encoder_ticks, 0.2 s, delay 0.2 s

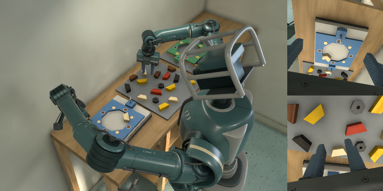R joints 118 67 -118 103 -80 85 115, 438 -359 145, 0 1 -100, -99 -14 0, 35. L joints 128 31 -126 80 -40 78 108, 510 157 255, -7 -28 -96, 97 -26 0, 110. Torso joints 405. Base. Camera 6 758 1139, 27 -66 -70, -93 -38 0
3386,2811,703,3220,1139,3013,3357,35,3500,2406,614,2953,1588,2935,3282,110,405,0,0,2048

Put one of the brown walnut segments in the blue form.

3334,2907,692,3106,1085,2986,3262,35,3500,2407,613,2953,1587,2935,3282,110,405,0,0,2048
